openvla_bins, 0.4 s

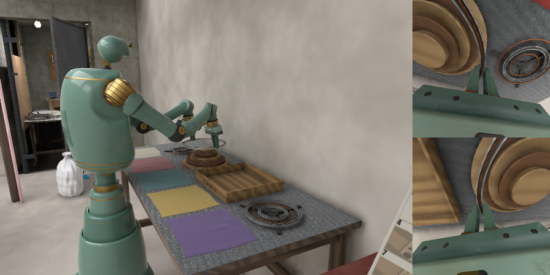R 57 46 1633, 18 93 31, -55 -17 82, 10. L -87 3 1836, 17 93 32, -56 -18 81, 10. Base. Camera 540, -1 -98 -22

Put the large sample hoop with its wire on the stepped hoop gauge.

134 154 132 128 129 128 0 133 154 133 128 129 129 1 128 128 128
